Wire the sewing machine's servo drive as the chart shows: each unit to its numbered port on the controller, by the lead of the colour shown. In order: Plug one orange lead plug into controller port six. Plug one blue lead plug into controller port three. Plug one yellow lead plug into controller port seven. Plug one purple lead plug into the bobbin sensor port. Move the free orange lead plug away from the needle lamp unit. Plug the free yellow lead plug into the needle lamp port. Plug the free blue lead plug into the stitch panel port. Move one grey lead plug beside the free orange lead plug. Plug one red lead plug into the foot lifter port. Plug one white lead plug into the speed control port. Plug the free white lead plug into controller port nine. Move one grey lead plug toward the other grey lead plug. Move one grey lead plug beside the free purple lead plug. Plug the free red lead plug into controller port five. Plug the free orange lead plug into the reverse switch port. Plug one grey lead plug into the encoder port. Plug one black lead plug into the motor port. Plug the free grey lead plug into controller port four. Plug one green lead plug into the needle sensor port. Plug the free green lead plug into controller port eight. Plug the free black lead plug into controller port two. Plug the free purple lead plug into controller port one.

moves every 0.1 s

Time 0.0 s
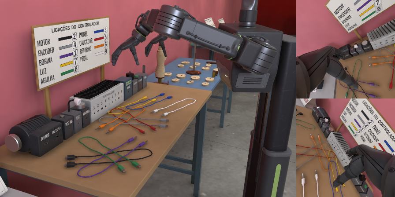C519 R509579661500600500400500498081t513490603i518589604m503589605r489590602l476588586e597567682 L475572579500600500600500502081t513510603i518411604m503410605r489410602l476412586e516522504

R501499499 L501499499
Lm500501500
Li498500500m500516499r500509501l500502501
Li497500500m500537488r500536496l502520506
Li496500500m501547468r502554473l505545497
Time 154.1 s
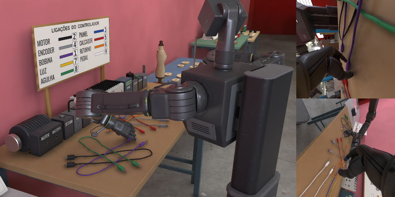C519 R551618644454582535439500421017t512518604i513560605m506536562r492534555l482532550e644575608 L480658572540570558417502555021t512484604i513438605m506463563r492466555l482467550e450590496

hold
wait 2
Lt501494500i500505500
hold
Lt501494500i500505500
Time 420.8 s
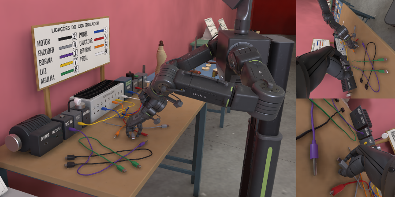C519 R483657578494597525401497486014t512520605i512557605m505536562r492534556l482533550e529596642 L494600509443582508486500401018t512482604i513440606m506463562r492466555l482467550e584573468

Rt501506500i501494500
Rt501506500i501494500
Rt501507500i501494500
Rt501508499i500494500
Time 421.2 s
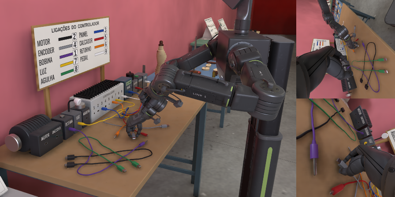C519 R483657578494597525401497486008t511522605i513550606m505536562r492534556l482533550e529596642 L494600509443582508486500401018t512482604i513440606m506463562r492466555l482467550e584573468

Rt501509499i500494500
Rt501509499
Rt502509498i501494498r500500499
Rt503514496i502489495m500500498r500500497l500500498
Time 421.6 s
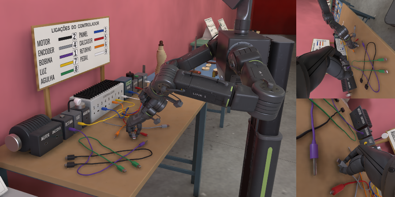C519 R483657578494597525401497486005t511524605i513548606m505536562r492534555l482533550e529596642 L494600509443582508486500401018t512482604i513440606m506463562r492466555l482467550e584573468

Rt504519494i503484493m500500497
Rl501500498
Rt504520494m500500497r500500498l501500498
Rr500500498
Rm500500497r500500498l500500498
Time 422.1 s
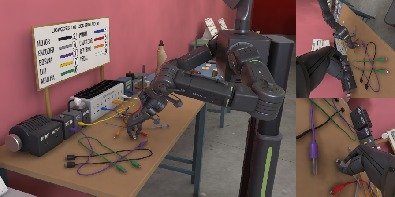C519 R483657578494597525401497486004t511525605i514547605m505537558r492534552l483533547e529596642 L494600509443582508486500401018t512482604i513440606m506463562r492466555l482467550e584573468

hold
Rm500500497r500500498l500500498
hold
hold
Rm500501498r500501498l500501499
